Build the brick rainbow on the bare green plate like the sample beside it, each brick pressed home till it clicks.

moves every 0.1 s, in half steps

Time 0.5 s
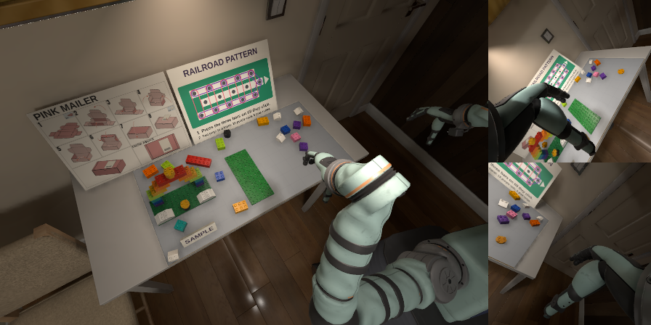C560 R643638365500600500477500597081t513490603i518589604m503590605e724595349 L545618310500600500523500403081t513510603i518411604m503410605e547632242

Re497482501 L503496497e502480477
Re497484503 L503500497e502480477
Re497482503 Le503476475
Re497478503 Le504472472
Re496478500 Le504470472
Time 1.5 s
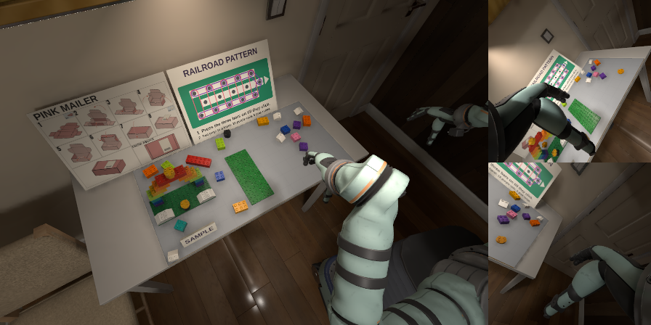C560 R643638365500600500477500597081t513490603i518589604m503590605e723581348 L545619310500600500523500403081t513510603i518411604m503410605e549617227

Re494478500 Le504464478
Re494480500 L503496497e503466480
R503496499e494480500 Le503466482
Re494482500 Le504470484
Re494486498 Le502476488
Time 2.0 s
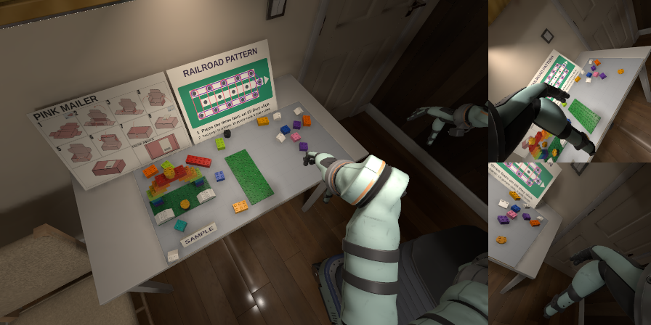C560 R643638365500600500477500597081t513490603i518589604m503590605e721575347 L545619309500600500523500403081t513510603i518411604m503410605e550608221

Re496490499 L503496499e501482492
R503494499e496492499 L503494499e500486494
Re498494499 Le500492496
L503494497
hold
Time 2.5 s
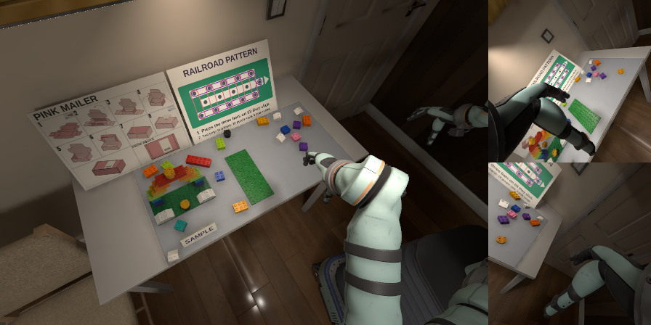C560 R643638365500600500477500597081t513490603i518589604m503590605e721573347 L545619309500600500523500403081t513510603i518411604m503410605e550604220

hold
hold
hold
B502504502
B506511504
B511518507
